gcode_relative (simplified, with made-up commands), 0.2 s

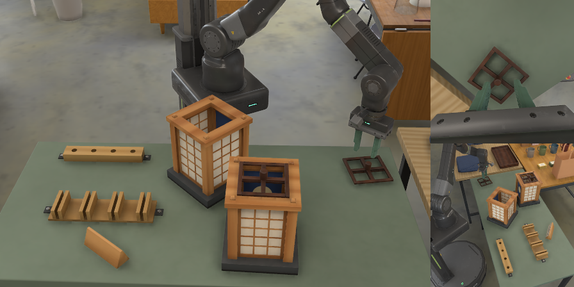R 604 191 86, 0 0 -100, -90 -43 0, 43. Base. Camera 1502 -703 1013, -73 34 -60, 43 90 -2

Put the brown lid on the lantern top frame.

G91 G1 X3.3 Y15.0 Z-8.4 A-0.1 B-0.1 C0.4 S42.9
